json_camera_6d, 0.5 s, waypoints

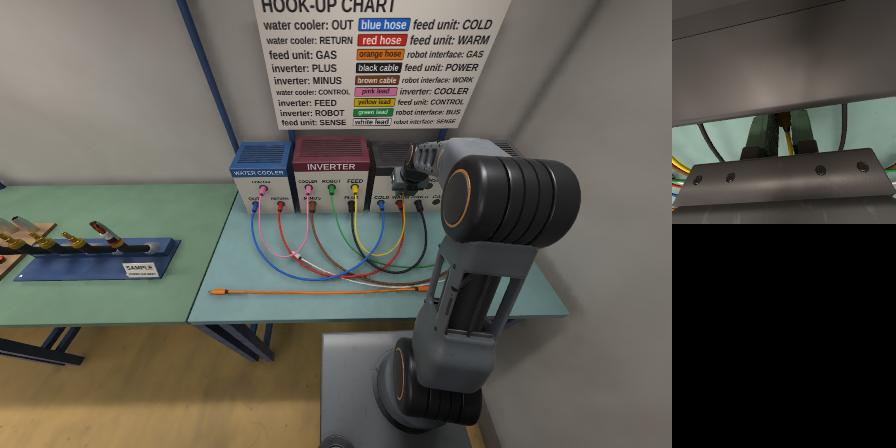R 216 -112 735, -1 28 96, 100 -1 1, 16. Base. Camera 628, 0 -65 -76
{"arm": {"position": [0.216, -0.112, 0.735], "rotation": [-0.015, -0.960, 0.280, 1.000, -0.012, 0.012], "gripper": 0.016}, "base": [0.000, 0.000, 0.000]}

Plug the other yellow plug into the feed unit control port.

{"arm": {"position": [0.216, -0.124, 0.745], "rotation": [-0.013, -0.963, 0.268, 1.000, -0.011, 0.008], "gripper": 0.000}, "base": [0.000, 0.000, 0.000]}
